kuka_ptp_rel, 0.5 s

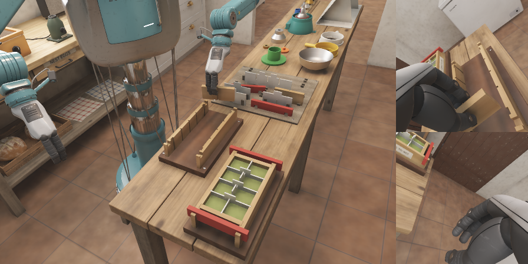R joints 33 53 -33 96 48 -60 19, 520 -348 984, 0 0 -100, 99 15 0, 22, tips 15 28 125, 24 66 126, 7 65 125. L joints 38 51 -61 117 41 -54 20, 408 156 942, 0 1 -100, -75 66 0, 8, tips 16 -35 125, 24 -57 126, 6 -58 125. Torso joints 424. Base. Camera 1179 -257 1479, -71 31 -63, 45 89 -6

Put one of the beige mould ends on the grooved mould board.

R: GRIP(22.1)
L: PTP_REL {A1 3.82, A2 -0.30, A3 -3.81, A4 -5.69, A5 13.59, A6 5.70, A7 -19.79}
L: GRIP(0.0)
L: SET_thumb({thumb_x -1.2, thumb_y -0.9, thumb_z 0.0})
L: SET_index({index_x -0.4, index_y 1.0, index_z -0.8})
L: SET_middle({middle_x -0.2, middle_y -1.0, middle_z 0.6})
